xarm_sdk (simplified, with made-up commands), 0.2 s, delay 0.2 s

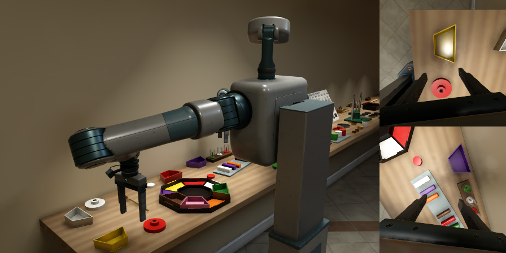R 597 -414 177, 0 0 -100, 86 -51 0, 94. L 369 402 99, -1 -1 -100, 99 15 -1, 95. Base. Camera -639 1086 764, 69 -68 -26, -71 -71 -1
right.set_servo_cartesian([597.1, -414.5, 177.2, -179.9, 0.1, 59.2])
right.set_gripper_position(627)
left.set_servo_cartesian([369.4, 402.3, 98.7, -179.5, 0.3, 98.4])
left.set_gripper_position(630)
base.move(0.0, 0.0, 0.0)

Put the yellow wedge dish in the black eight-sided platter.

right.set_servo_cartesian([597.3, -414.3, 177.2, -179.9, 0.1, 59.3])
left.set_servo_cartesian([372.3, 486.9, 96.7, -179.5, 0.3, 91.9])
base.move(0.0, -0.2, 0.0)
